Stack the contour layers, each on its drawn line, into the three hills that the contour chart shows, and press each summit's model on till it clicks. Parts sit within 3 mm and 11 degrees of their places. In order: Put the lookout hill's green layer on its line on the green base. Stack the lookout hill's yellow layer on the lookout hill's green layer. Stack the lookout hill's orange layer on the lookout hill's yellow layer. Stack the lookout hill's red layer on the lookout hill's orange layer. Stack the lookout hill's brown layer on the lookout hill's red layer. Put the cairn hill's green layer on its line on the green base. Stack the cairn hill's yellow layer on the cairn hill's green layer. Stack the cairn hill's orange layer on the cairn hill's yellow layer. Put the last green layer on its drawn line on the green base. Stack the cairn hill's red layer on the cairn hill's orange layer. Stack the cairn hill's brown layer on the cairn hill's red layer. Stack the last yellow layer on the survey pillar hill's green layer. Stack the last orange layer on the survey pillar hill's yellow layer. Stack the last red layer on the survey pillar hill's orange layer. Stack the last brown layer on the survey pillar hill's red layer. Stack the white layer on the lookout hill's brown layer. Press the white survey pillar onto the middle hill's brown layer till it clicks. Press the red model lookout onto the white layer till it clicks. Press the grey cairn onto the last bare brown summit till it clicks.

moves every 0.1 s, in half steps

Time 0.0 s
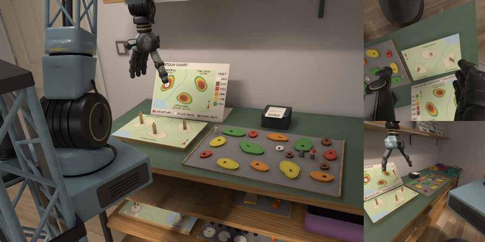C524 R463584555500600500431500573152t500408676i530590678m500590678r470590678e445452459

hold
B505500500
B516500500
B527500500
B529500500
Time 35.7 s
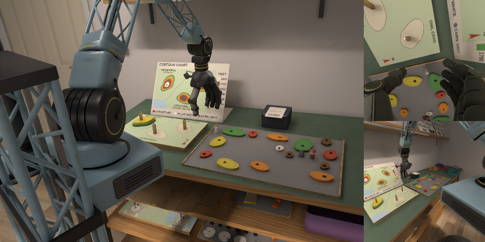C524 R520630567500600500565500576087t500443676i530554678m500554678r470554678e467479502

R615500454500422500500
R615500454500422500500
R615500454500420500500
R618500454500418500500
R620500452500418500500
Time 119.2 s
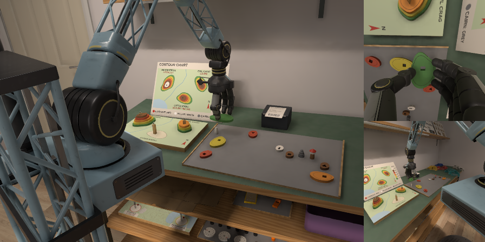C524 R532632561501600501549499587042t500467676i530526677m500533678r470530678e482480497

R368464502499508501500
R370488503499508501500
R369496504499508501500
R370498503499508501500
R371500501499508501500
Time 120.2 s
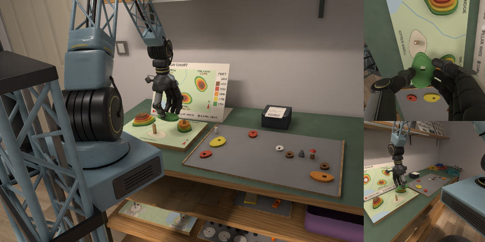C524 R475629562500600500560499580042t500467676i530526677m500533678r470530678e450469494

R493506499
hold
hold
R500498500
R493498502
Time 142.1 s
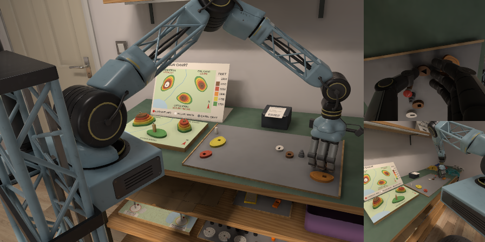C524 R618654479501600500437500423025t500476675i530525678m500524678r470524677e525518497

Rt500497502i500500501m500500501r500500501
Rt500495502i500501501m500501501
Rt500494502
Rt500501501i500498500m500498500r500498500
Rt500505500i500495500m500495500r500495500
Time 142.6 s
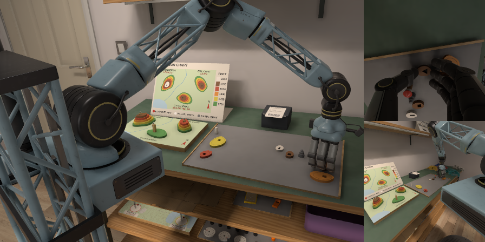C524 R618654479501600500437500423027t500474676i530525678m500524678r470524678e525518497

Rm500499500r500495500
R500502500t500506500i500495500r500495500
Rt500506500i500495500m500501500r500495500
Rt500506500i500495500r500495500
Rt500506500i500495500r500495500
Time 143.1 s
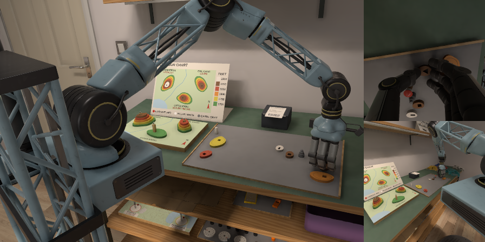C524 R618654479501600500437500423020t500480676i530517678m500524678r470517678e525518497

R499502499t500502500i500499500m500498500r500499500
Rt500504498i500498499m500496499r500498499
Rt500507497i500497499m500494499r500497499
Rt500508497i500496499m500494499r500496499
hold
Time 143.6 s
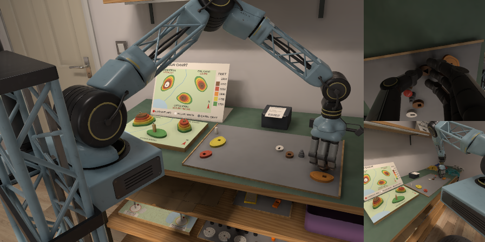C524 R618654479501600500437500423016t500484676i530512677m500523678r470512677e525518497

hold
hold
R497484500
R492466503500498500500
R475432518501494499500
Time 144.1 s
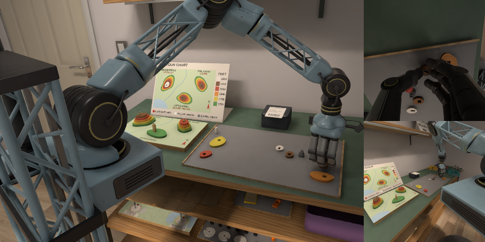C524 R617649479501600500437500422016t500485675i530511677m500525679r470511677e524516497

R453410536500490500500
R428398558500486500500
R408408571499482501500
R396436578499480501500e398432526
R393466581499480501500e404450528
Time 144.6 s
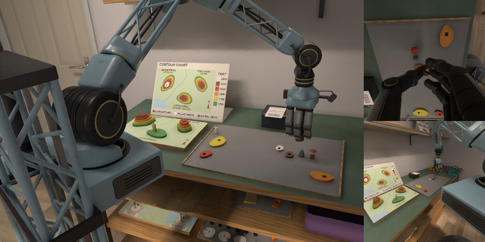C524 R596629495501600500449501414016t500485675i530511677m500525679r470511677e503496501

R392490583499480501500e411462527
R393496581499480501500e416468521
R392498580500480503500e417472519
R393500581500480503500
R393500581499480501500
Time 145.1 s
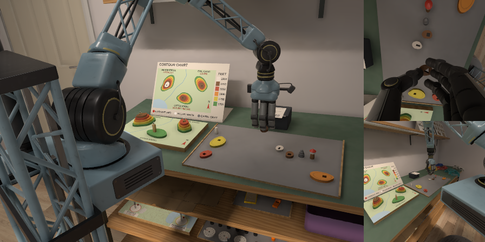C524 R569628515501600500464501407016t500485675i530511677m500525679r470511677e481488506

R395500580500480500500
R393498578500480500500
R393500578499480501500
R395500582499480501500
R393500581499482501500
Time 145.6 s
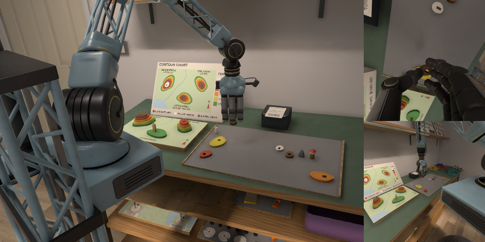C524 R542628535501600500481500402016t500485675i530511677m500525679r470511677e461483508

R393500578501482501500e425496508
R394500580501480501500e427498506
R394500580500480500500
R395500580500480500500
R393500578500480500500
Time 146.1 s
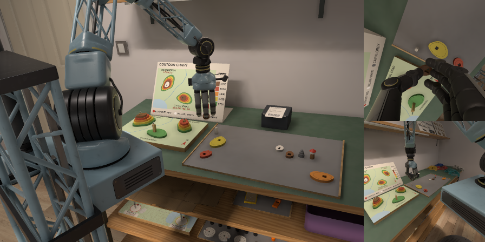C524 R515628555501600500498500400016t500485675i530511677m500525679r470511677e443482510

R396502578501480501500
R401512575501482501500
R411522568499484501500
R433528550499486501500
R459526533501490501500
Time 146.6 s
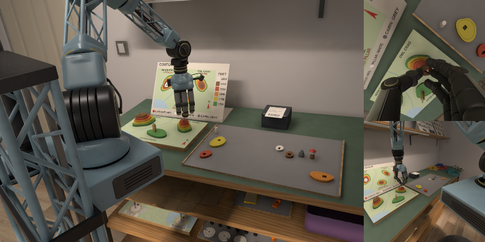C524 R494632572501600499513499401016t500485675i530511677m500525679r470511677e430487512

R484516512
hold
R500500500
hold
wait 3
R503498500
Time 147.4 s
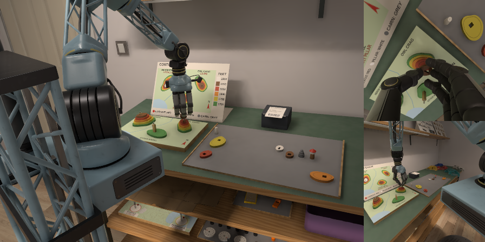C524 R492634573500600500514500401016t500485675i530511677m500525679r470511677e430487513

hold
hold
hold
R500500500499500499500
R500502500499502499500
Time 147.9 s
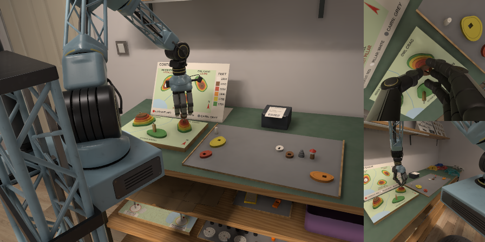C524 R492634573501600500514500401016t500485675i530511677m500525679r470511677e430488513

R499504501497502497500
R499508501
R499510501
R501510499
R501510499
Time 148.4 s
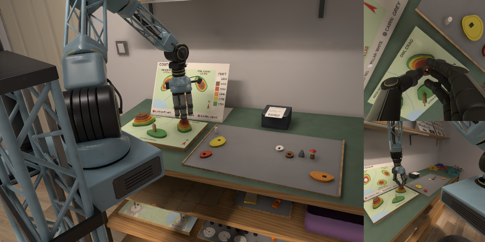C524 R492636573502600499513498401016t500485675i530511677m500525679r470511677e429489515

R500510497
R500510500
R500510500
R500510500
R499510499
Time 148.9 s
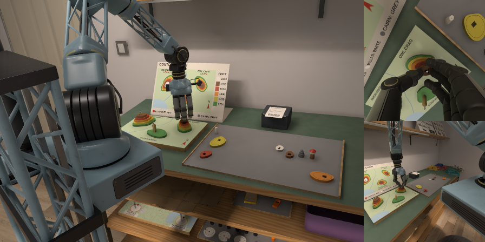C524 R492639573502600499513498401016t500485675i530511677m500525679r470511677e429491516

R500510500
R500510500
R500508500
hold
R499506499
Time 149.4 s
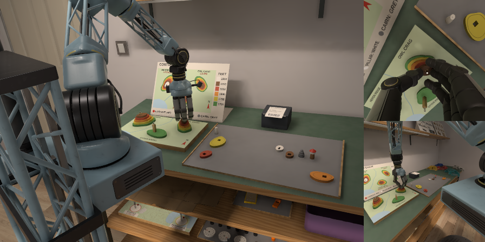C524 R492640573502600499513498401016t500485675i530511677m500525679r470511677e430492517

hold
R500500500
hold
hold
hold
hold
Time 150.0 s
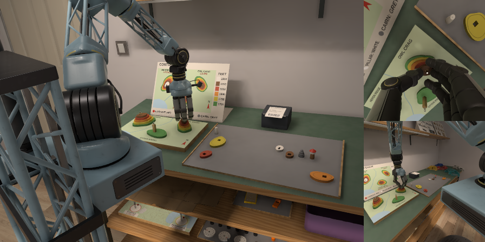C524 R492640573502600499513498401016t500485675i530511677m500525679r470511677e430492517

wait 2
R499498499t500500499i500505500m500496498r500505500
Rt500487501i500516502m500505499r500516502
R501494499t500477501i500524501m500511499r500523501
R501482499t500476501i500523501m500514500r500523501
R506468497t500483500
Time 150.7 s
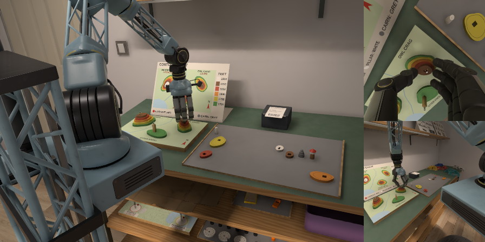C524 R492639573502600499513498401041t500468676i530532678m500533678r470531678e429491516

R516454485500490500500i500507500
R537450466500476500500
R567464442501460501500
R587486423501448501500
R595510414500444503500
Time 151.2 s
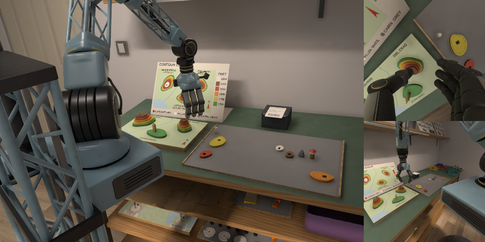C524 R502630565502600500532499405055t500460676i530538678m500538678r470538678e440481508

R592520414500446503500
R587534420501448501500
R582546426500450500500
R572552433500456500500
R556544451500466500500
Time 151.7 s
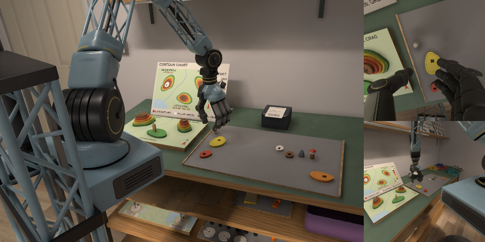C524 R525639543501600501574500433055t500460676i530539678m500538678r470538678e465479503

R535530467500478500500
R515514484500488500500
hold
R500498500
hold
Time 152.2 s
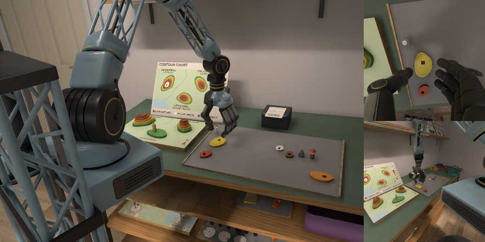C524 R530643539500600501581500441055t500460676i530539678m500538678r470538678e472480502

Rt500501500i500499500m500499500r500499500
R500510500t500504500i500495500m500496500r500495500
R500522500t500503499i500498499m500498499r500498499
R501536501t500501500i500499500m500499500r500499500
R501542501t500501500i500499500m500499500r500499500
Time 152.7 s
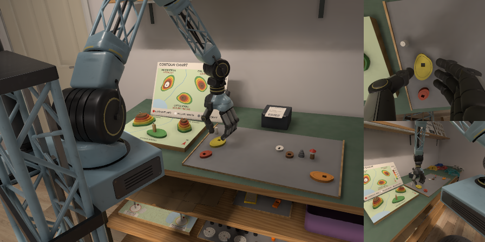C524 R530648539500600501581500441050t500462676i530536678m500536678r470536678e473483504

R501538499t500503500i500498500m500498500r500498500
R500528500500500500500t500502500i500498500m500498500
R500518500t500502500
R500512500
hold
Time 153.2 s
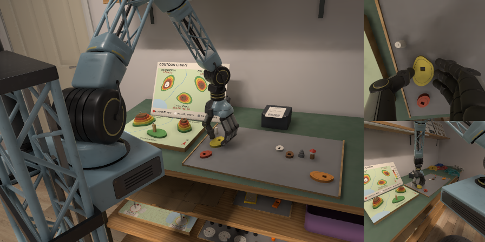C524 R530654539500600500581500441046t500464676i530534678m500534678r470534678e476487507

R500502500
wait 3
R501500499t500502500i500498500m500498500r500498500
Rt500505500i500495500m500495500r500495500
hold
R500500500t500505500i500495500m500495500r500495500
